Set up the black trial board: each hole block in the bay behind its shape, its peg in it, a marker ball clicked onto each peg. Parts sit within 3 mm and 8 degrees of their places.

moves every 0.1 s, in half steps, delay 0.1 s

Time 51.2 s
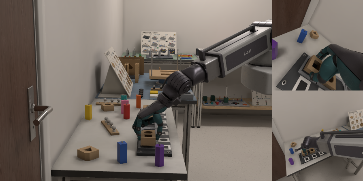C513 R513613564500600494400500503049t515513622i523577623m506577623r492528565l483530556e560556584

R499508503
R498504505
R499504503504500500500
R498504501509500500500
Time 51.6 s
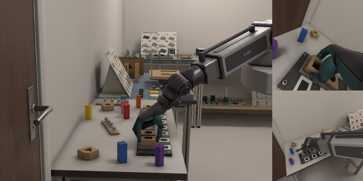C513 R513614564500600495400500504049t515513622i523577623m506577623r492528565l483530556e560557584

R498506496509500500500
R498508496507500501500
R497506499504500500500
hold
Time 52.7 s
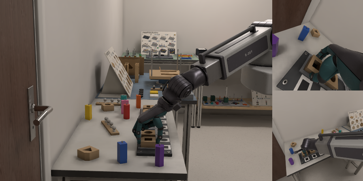C513 R513615564500600500400500504053t515511623i523579623m506579623r492528565l483530556e560558581

R498480501t500495500i500504500m500504500
R496460500500498500500t500498500r500500503l500500502
R480452496500492500500t500496500i500506500m500506500r500501506l499500505
R460454490500484500500t500495500i500507500m500507500l500499507
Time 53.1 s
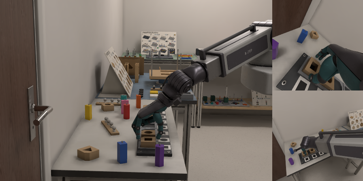C513 R510607563500600500400500499062t515507623i523585623m506585623r492529569l483530559e559552581

R429474476499470498500t500496500m500506500r499502508l500501509
R401492465500458500500t500499500r499501504l500501504
R384500460500450500500i500501500r499501503l499502505
R378500458498448501500r500501503l499502504
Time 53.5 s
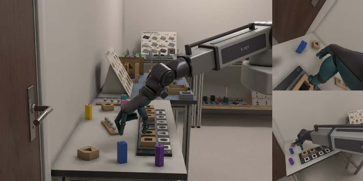C513 R492605556501600501404501472069t515505623i523589623m506589623r491530575l482531566e538550580

R376500458498448501500l500501505
R378500458498448501500
R394500464498454501500
R416502472496464502500
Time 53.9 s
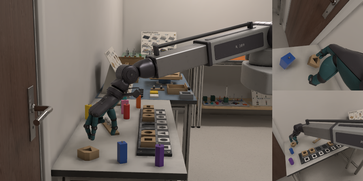C513 R465605546501600501423501436069t515505623i524589623m506589623r492531578l482532570e508550577

R448500483496478502500
R475500494498490501500
hold
hold
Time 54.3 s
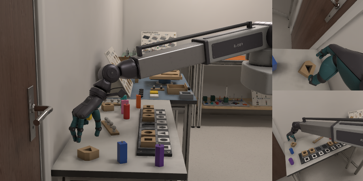C513 R460605544500600500428500430069t515505623i524589623m506589623r492531578l482532570e499551577

R501502502
hold
R498502501
hold
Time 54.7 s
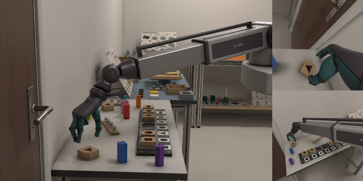C513 R460605544500600500428500430069t515505623i524589623m506589623r492531578l482532570e499551577

hold
hold
R503516501500498500500
R502532499
R502544499
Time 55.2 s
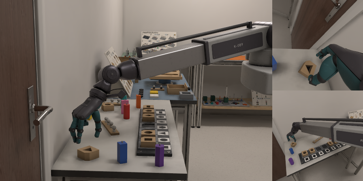C513 R460609544500600500429500430069t515505623i524589623m506589623r492531578l482532570e499555577

R501546502t500502500m500499500
R499538503t500505499i500497500m500495499
R499526503
R500514500t500504500i500496500m500495500
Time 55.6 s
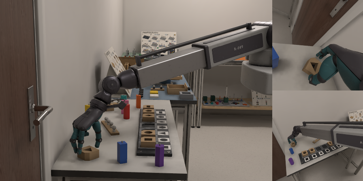C513 R460617544500600500429500430062t515509622i523587623m506585622r492531578l482532570e499562577

R500506500t500502500i500495500m500495500
Rt500502500i500495500m500495500
Rt500502500i500495500m500495500
Rt500503500i500495500m500495500
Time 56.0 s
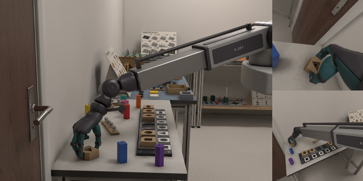C513 R460618544500600500429500430055t515511622i523582623m506580623r492531578l482532570e499563576

Rt500504500i500495500m500496500
Rt500499500i500495500m500501500
Rt500503500i500499500m500499500
Rt500511499i500496500m500495499r500499497l501500498
Rt501519497i499493499m500491498r500499496l501499496
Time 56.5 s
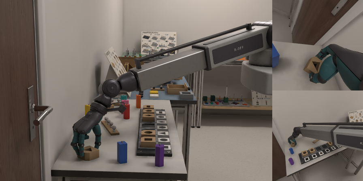C513 R460618544500600500429500430050t515513622i524578623m506578623r492531577l482532569e499563576

Rt501520496i499491499m500491498r500499496l502499496
Rt501520496i499490499m500489498r500499496l502499496
R499496503i499489499r500499496l501500496
R502480504500502500500r500499496l501499496
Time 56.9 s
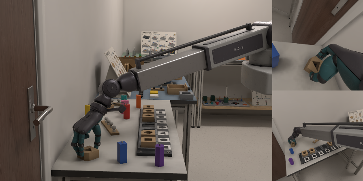C513 R460618544500600500429500430049t515514622i523578623m506578623r492530573l484531564e499562577

R506458508500508500500r500499496l501499496
R519434522500524500500r500499496l501500497
R534422539500542500500r500499496
R547444553500558500500r500499496l500501498
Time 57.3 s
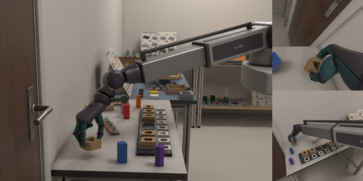C513 R465605548500600500418500443049t515514622i523578623m506578623r492528569l484530559e507551578

R554474563500570500500
R558490565500574500500r500500496l500500498
R559498563502574499500
R558500565502574499500
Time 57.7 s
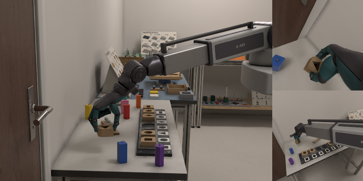C513 R479602563500600499400500501049t515514622i523578623m506578623r492528565l484530557e526548579

R556500566502574499500
R556500566502574499500
R558502565502574499500
R558502565502576499500
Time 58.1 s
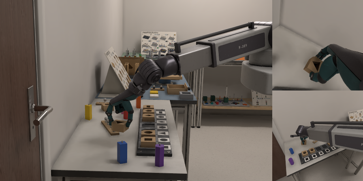C513 R490602576499600499412500548049t515514622i523578623m506578623r492528565l484530556e537548579

R556502566501576497500
R556500566501574497500
R557500568503574496500
R557500568503576496500
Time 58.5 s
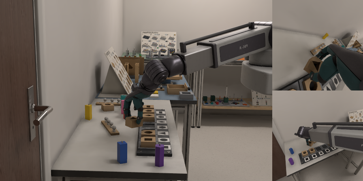C513 R503602590499600499451500587049t515514622i523578623m506578623r492528565l484530556e540547581

R555502564501574497500
R549506556501564497500
R540510547501552497500
R524524531501534497500
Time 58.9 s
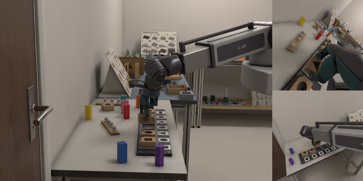C513 R514603603499600499500501600049t515514622i523578623m506578623r492528565l484530556e540548587

R509536514501516497500
R503534505
R499524503
R499514503
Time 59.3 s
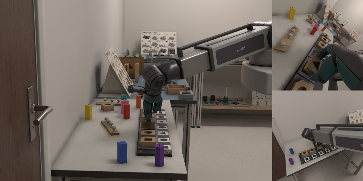C513 R515610603500600500504500600049t515514622i523578623m506578623r492528565l484530556e539554587

R499506503
R499502503
hold
hold
R498500501
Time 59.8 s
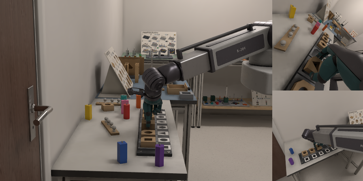C513 R515611604500600500504500600049t515514622i523578623m506578623r492528565l484530556e539555587

R500504500499500503500
R501508502501500506500
R501510502499500507500
R500510500
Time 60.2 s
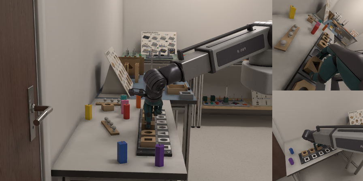C513 R515612603496600500504501600049t515514622i523578623m506578623r492528565l484530556e540556587

R500512500501500502500
R501508502
R503504501
R501504502498500496500
